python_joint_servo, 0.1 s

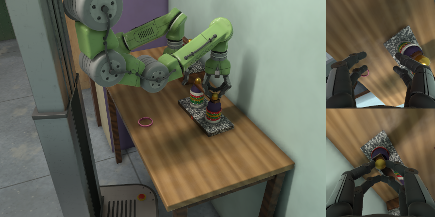R joints -32 1 49 60 125 141 -11, 466 42 944, 0 0 -100, -98 21 0, 17, tips 19 -16 145, 18 17 146, -18 5 141, -18 -5 141. L joints -8 -42 51 107 114 155 -76, 320 167 940, 0 0 -100, 95 -30 0, 65, tips 18 41 146, 18 -40 146, -18 -41 147, -18 40 147. Torso joints 792. Base. Camera 202 -999 1617, 5 82 -58, 100 -7 -2
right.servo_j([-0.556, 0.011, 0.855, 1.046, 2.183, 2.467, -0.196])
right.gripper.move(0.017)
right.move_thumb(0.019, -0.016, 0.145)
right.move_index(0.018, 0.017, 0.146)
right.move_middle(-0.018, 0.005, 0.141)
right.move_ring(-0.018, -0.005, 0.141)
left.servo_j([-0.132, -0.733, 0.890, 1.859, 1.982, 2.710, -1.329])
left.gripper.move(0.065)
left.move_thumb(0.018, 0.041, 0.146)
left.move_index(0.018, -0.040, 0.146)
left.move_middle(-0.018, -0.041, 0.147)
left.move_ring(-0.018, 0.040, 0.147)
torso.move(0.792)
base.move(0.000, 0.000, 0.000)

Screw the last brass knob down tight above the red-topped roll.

right.servo_j([-0.554, 0.037, 0.808, 1.082, 2.163, 2.485, 0.030])
right.gripper.move(0.002)
right.move_thumb(0.018, 0.015, 0.127)
right.move_index(0.018, -0.028, 0.116)
right.move_middle(-0.018, -0.024, 0.121)
right.move_ring(-0.018, 0.024, 0.121)
left.servo_j([-0.131, -0.733, 0.888, 1.861, 1.984, 2.709, -1.329])
left.gripper.move(0.066)
left.move_index(0.018, -0.041, 0.146)
left.move_middle(-0.018, -0.040, 0.147)
left.move_ring(-0.018, 0.040, 0.146)
